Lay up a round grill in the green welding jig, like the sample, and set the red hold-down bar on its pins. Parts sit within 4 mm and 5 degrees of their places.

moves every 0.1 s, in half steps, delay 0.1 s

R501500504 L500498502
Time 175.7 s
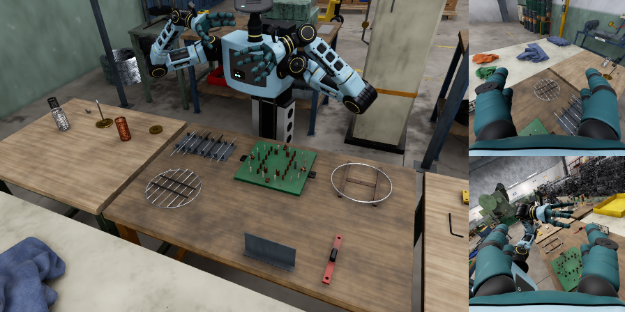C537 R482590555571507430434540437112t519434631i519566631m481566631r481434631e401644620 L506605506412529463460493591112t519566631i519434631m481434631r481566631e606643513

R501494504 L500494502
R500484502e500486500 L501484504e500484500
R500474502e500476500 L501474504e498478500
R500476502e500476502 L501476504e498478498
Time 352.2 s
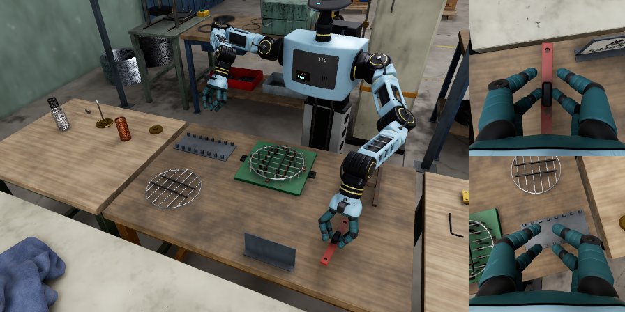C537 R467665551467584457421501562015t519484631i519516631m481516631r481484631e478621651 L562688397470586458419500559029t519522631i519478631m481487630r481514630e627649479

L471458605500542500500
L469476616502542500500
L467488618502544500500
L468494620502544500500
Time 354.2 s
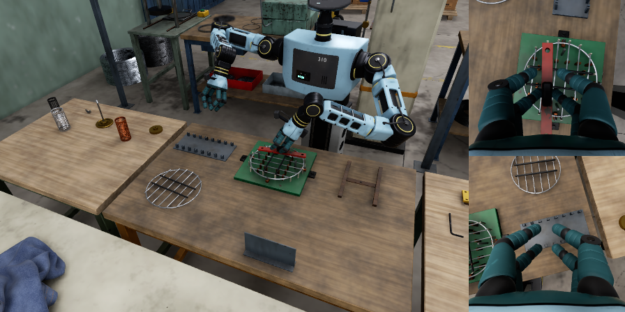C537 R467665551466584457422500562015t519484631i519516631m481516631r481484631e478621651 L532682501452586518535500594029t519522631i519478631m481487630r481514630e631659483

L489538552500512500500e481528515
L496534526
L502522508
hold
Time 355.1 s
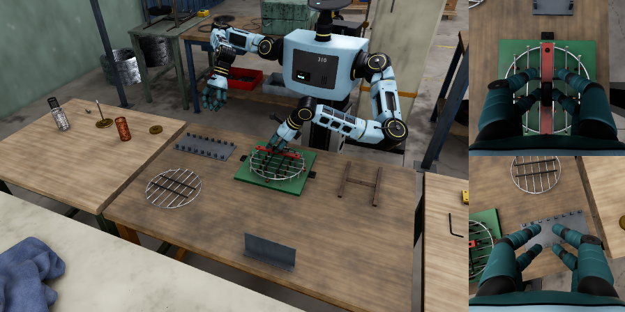C537 R467665551467584457422501562015t519484631i519516631m481516631r481484631e478621651 L530690510453586521542500591029t519522631i519478631m481487630r481514630e628665485

L500522502
L500524502502500498500
L502524502
L504524499
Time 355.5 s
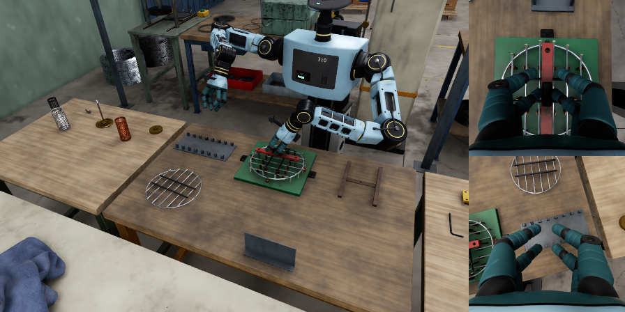C537 R467666551467584457422501562015t519484631i519516631m481516631r481484631e478621651 L529693510454586522542499591029t519522631i519478631m481487630r481514630e628666486

L504520499
L502516500
L502508502
hold
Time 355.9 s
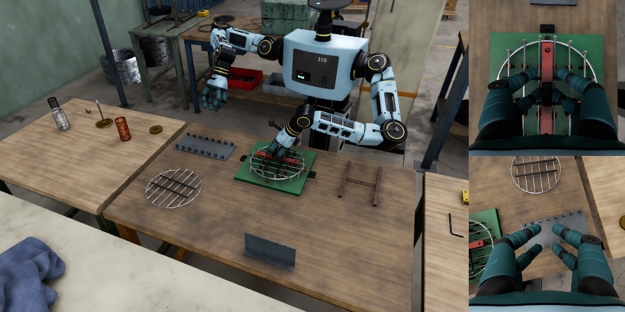C537 R467665551467584457422501562015t519484631i519516631m481516631r481484631e478621651 L529697510454586522542499591029t519522631i519478631m481487630r481514630e628667487

hold
hold
L502500502m500507497r500493497
Lm500499500r500499500
Lt500502500i500498500m500498500r500502500
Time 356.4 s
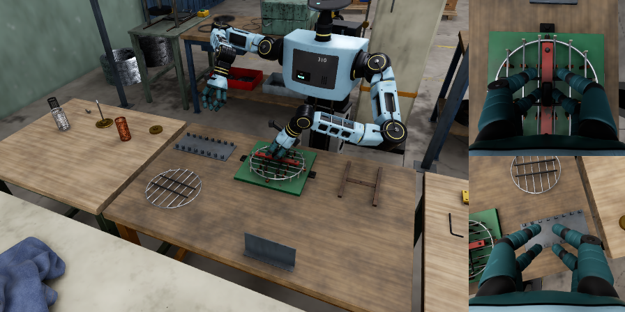C537 R467665551467584457422501562015t519484631i519516631m481516631r481484631e478621651 L529698510454586522542499591029t519522631i519478631m481487630r481514630e629667487

Lt500503500i500497500m500497500r500503500
Lt500501500
hold
Lm500493501r500506501
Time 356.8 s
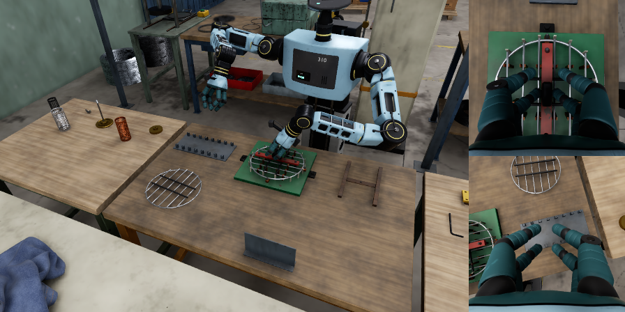C537 R467665551467584457422501562015t519484631i519516631m481516631r481484631e478621651 L529698510454586522542499591033t519524631i519475631m481483630r481517630e628667487

Lt500501500r500506501
L504490499t500501500m500494501r500506501
L504474499
L506450499500496500500i500501500m500498500
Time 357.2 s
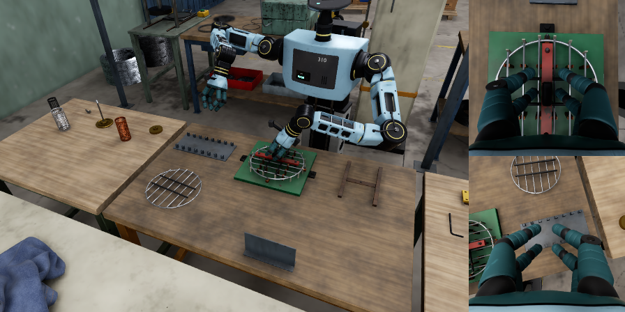C537 R467666551467584457421501562015t519484631i519516631m481516631r481484631e478621651 L529697510455586522542499591034t519525631i519475631m481477631r481523631e628667487

L511428495500490502500
L531418483500482502500r500501500
L555420469500474502500
L579430458500470502500
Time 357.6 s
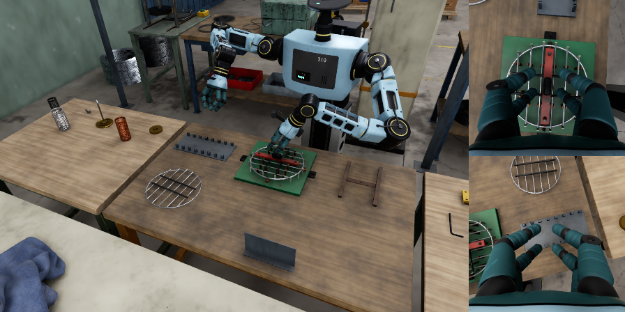C537 R467666551467584457421501562015t519484631i519516631m481516631r481484631e478621651 L532685508452586519535499594033t519525631i519476631m481476631r481524631e629663485

L593444448500468502500
L600456444500468502500
L602462444500468500500
L604468444500468500500
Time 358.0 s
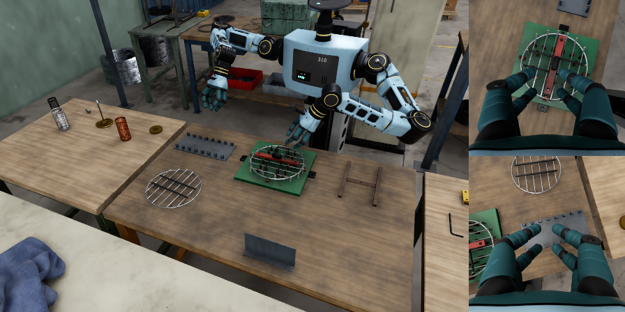C537 R467665551467584457421501562015t519484631i519516631m481516631r481484631e478621651 L548675498448585509515500599033t519525631i519476631m481476631r481524631e645657483

L604470442500470500500
L604470442500470500500
L604470442500468500500
L604470444500468500500
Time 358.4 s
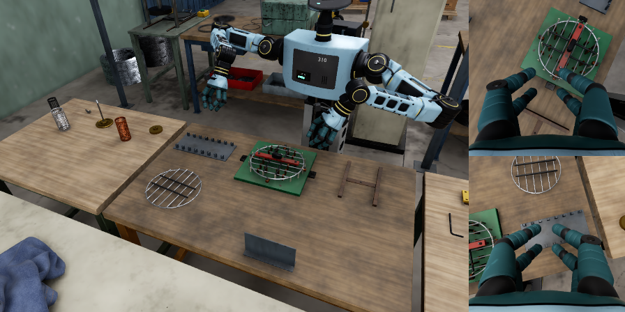C537 R467665551467584457421501562015t519484631i519516631m481516631r481484631e478621651 L566669488446584498496500600033t519525631i519476631m481476631r481524631e667646489

L604472444498468500500
L599476447498472500500
L589480451498478502500
L571490459500486502500
